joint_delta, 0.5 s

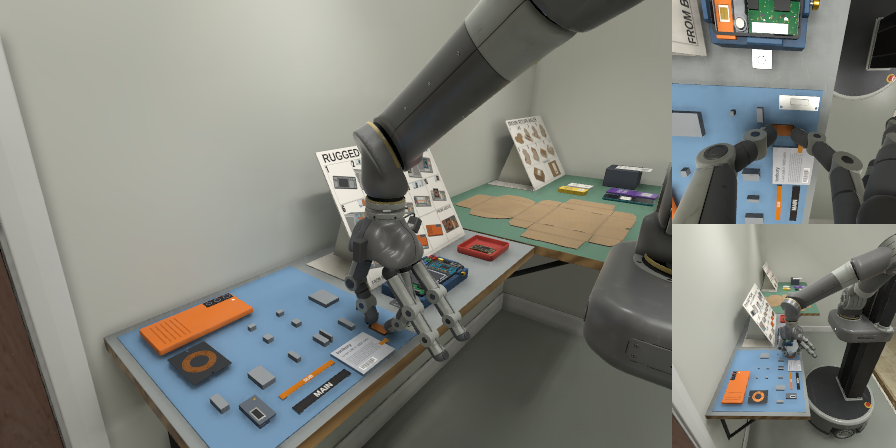R joints -88 47 -74 126 41 65 145, 432 200 830, 0 0 -100, -100 6 0, 17, tips 0 -21 176, 30 124 157, 0 19 178, -30 123 158. Torso joints 671. Base. Camera 131 664 1183, 61 -72 -33, -76 -65 -1

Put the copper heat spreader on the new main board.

R502502505502507496497492t500505500i500500500m500496500r500502499 B500500500
